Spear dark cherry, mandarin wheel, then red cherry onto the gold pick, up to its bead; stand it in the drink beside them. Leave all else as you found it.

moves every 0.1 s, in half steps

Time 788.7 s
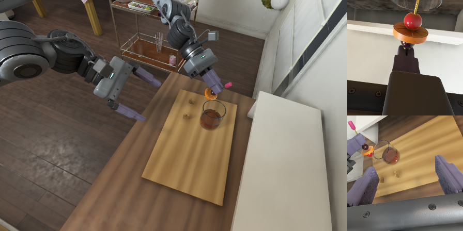C553 R491590328581557491466535413094e371574297 L545600348561547436572500569001e476561466

L532530467
L517548482
L505560495
L499566502
L498562501
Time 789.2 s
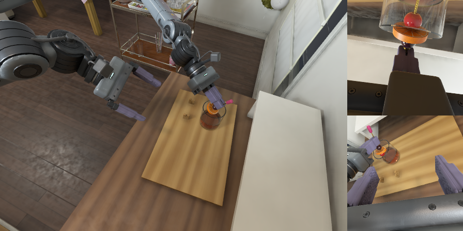C553 R491590328581557491466535413094e371574297 L548614345561547437572500569001e472564456

L500548500
L500536500
L500524500
L500518500500500500513
L500510500
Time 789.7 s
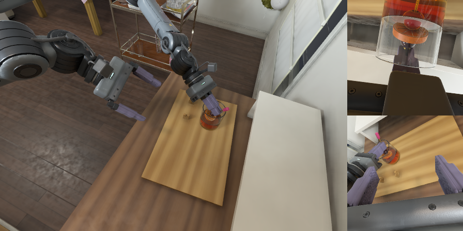C553 R491590328581557491466535413094e371574297 L548622345561547436572500569001e469568452

L500504500
hold
hold
hold
hold
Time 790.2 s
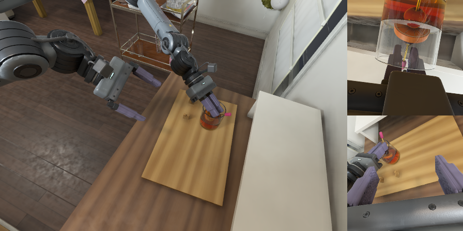C553 R491590328581557491466535413094e371574297 L548623345561547436572500569014e469568452

hold
L489492509
L480484521
L476478529
L474472528
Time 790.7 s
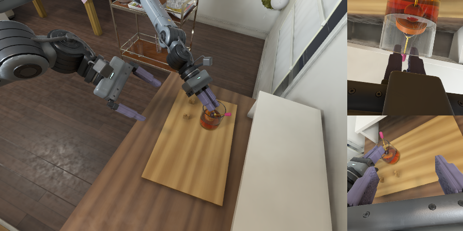C553 R491590328581557492466535413094e371574297 L544619349561547437572500569014e471568461

L466460532
L460450539500500500540
L459440545500500500540
L459432543500500500540
L463432538500500500540
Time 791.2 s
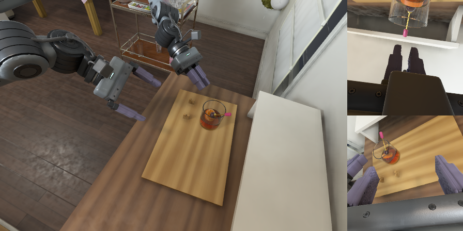C553 R491590328581557492466535413094e371574297 L533603361562547437572500570017e475565480

L466442532500500500540
L477458523500500500540
L486476515500500500540
L492488506500500500540
L499496502500500500540
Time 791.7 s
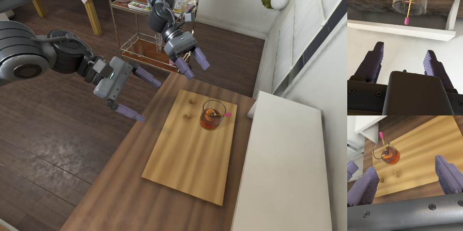C553 R491590328581557491466535413094e371574297 L528595365562547437572500570076e476562488

hold
hold
hold
hold
hold
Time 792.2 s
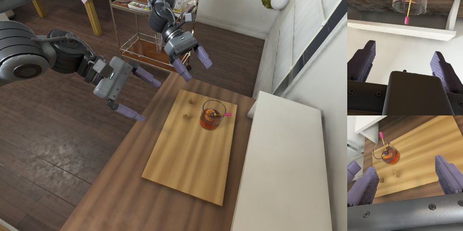C553 R491590328581557491466535413094e371574297 L528595365562547437572500570094e476562488

hold
hold
hold
hold
hold
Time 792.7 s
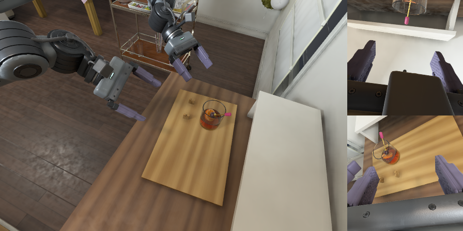C553 R491590328581557491466535413094e371574297 L528595365562547437572500570094e476562488

done
